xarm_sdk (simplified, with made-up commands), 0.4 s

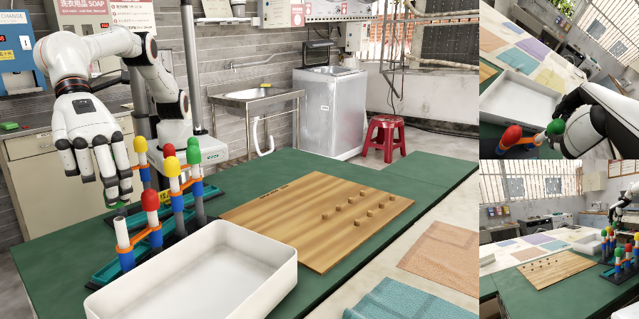R 768 -371 1048, 6 0 -100, 100 4 6, 30, tips 22 40 176, 34 90 177, 8 92 178, -14 60 81, -31 59 74. Base. Camera 1417 -451 1317, -82 46 -34, 50 86 -6
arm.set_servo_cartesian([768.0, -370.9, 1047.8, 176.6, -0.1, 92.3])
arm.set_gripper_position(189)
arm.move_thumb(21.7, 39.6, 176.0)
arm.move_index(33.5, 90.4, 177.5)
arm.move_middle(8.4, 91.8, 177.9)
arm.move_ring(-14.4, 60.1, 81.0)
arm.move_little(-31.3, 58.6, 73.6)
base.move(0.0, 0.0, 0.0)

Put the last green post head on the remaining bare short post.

arm.set_servo_cartesian([767.8, -370.6, 1019.0, 176.7, -0.6, 92.3])
arm.set_gripper_position(93)
arm.move_thumb(22.0, 50.6, 174.0)
arm.move_index(32.7, 85.4, 176.5)
arm.move_middle(8.4, 84.8, 175.9)
arm.move_ring(-14.4, 61.1, 79.0)
arm.move_little(-30.8, 58.6, 73.2)
base.move(-0.1, 0.2, 0.0)
